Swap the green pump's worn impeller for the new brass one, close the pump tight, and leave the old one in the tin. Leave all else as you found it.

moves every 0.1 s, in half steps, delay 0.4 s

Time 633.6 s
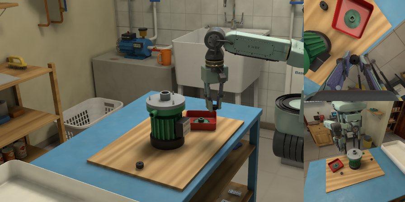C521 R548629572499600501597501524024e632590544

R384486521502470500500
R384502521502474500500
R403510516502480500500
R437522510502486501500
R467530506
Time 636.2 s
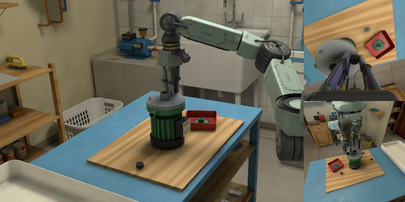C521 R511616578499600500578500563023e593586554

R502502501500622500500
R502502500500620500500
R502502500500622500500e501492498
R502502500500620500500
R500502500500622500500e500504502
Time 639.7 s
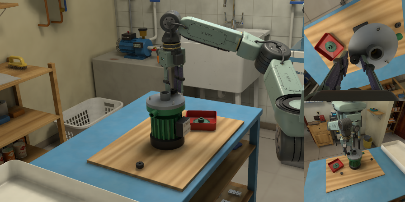C521 R511616578500600500424500435035e593586554

R500500500500380500500
R501498498500378500500e500504502
R500500500500380500500e501494498
R500500500500378500500
R500500500500380500500e498502500
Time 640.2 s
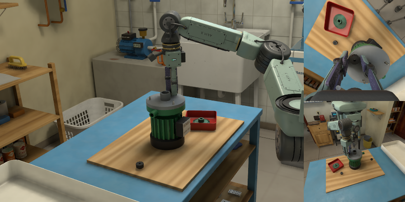C521 R511617578500600500514500401035e593586554

R498500500500382500500e500496498
R500500500500382500500
R500500500500378500500e501494498
R500502500500384500485
R500498500500428500500
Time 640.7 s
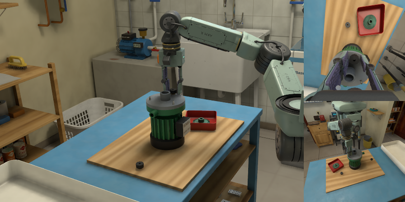C521 R511616578500600500596500471035e593586554

R500500500500474500500
hold
hold
hold
R500500500500510500495
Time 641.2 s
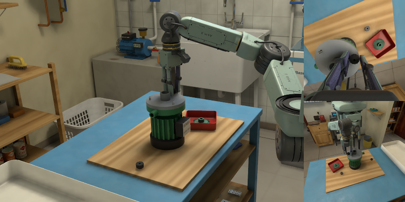C521 R511616578500600500578500563027e593587555

R500500500500550500500
R500500500500594500500e506474490
R500500500500616500500
R500500500500620500500
R500500500500620500500
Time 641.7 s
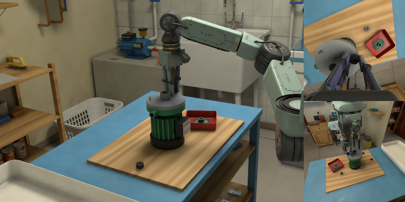C521 R511616578500600500581500558024e593587555

R500500500500620500500
R500500500500622500500
R500500500500622500500e501492496
R500500500500620500500e499504502
R500500500500622500500e499506502
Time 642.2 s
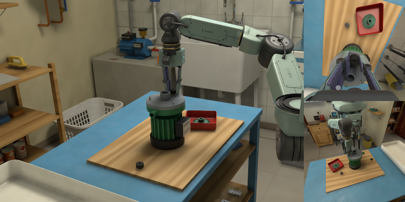C521 R511616578500600500590500457024e594580552

R500500500500622500500
R500500502500620500500e500500500
R500500502500620500500e500502502
R500500502500624500500e499506504
R500500500500622500500
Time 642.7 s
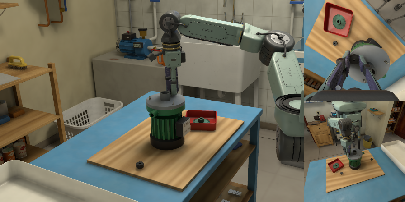C521 R511616578500600500500500400024e594578550

R500500500500622500500e500502500
R500500502500624500500
R502500501500620500500e501508504
R502500500500620500500
R502500500500620500500e500502502
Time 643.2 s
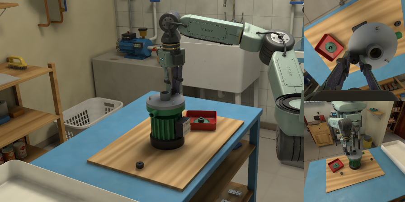C521 R511616578500600500410500456023e594577550

R502500500500624500500e500500500
R500500500500616500511e500502500
R502500500500572500500
R500500500500526500500
R500500500
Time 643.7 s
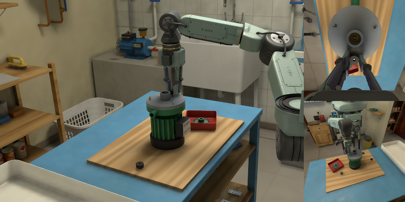C521 R511617578500600500414500552023e594577550

hold
hold
R500500500500450500500
R500500500500400500500
R500500500500382500500
R500500500500378500500
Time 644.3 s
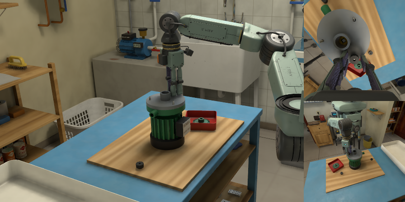C521 R511617578500600500454500589035e595577550

R500500500500380500500e494536516
R500502500500380500500
R500502500500380500500e495512505
R500500498500378500500e500496498
R500498500500380500500
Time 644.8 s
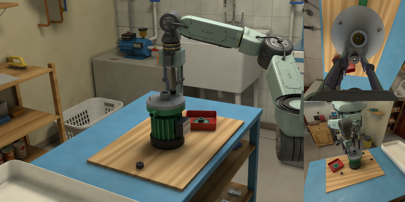C521 R511616578500600500404500529035e594582553

R500500500500380500500e498500500
R498502500500378500500e500494498
R500500500500378500500
R500500500500378500500e500500500
R500500500500380500500
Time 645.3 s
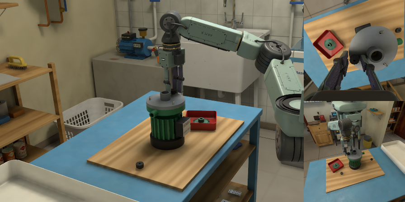C521 R511616578500600500432500427035e593586554

R500498500500380500500e500500500
R500500500500380500500e503492497
R500500500500380500500
R500500500500380500500e500506502
R500502500500376500500e501496498
